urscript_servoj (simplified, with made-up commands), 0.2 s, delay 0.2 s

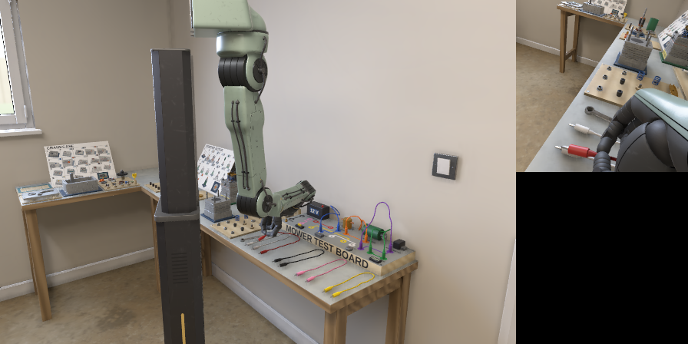R joints -45 2 86 40 -93 -61, 219 341 41, -32 -18 -93, -41 91 -4, 0, tips 23 47 129, 25 62 131, 8 52 79, -13 49 70. Torso joints 799. Base. Camera -58 -1091 671, 16 96 -23, 99 -16 0
servoj([-0.7842, 0.0392, 1.5033, 0.6932, -1.6179, -1.0665])
rq_move(255)
set_thumb([0.023, 0.047, 0.129])
set_index([0.025, 0.062, 0.131])
set_middle([0.008, 0.052, 0.079])
set_ring([-0.013, 0.049, 0.070])
set_torso([0.799])
set_base([0.000, 0.000, 0.0000])

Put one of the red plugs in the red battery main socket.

servoj([-0.8608, 0.0256, 1.7617, 0.4289, -1.4701, -0.9469])
set_thumb([0.027, 0.072, 0.112])
set_index([0.031, 0.039, 0.112])
set_middle([0.008, 0.054, 0.075])
set_ring([-0.014, 0.051, 0.068])
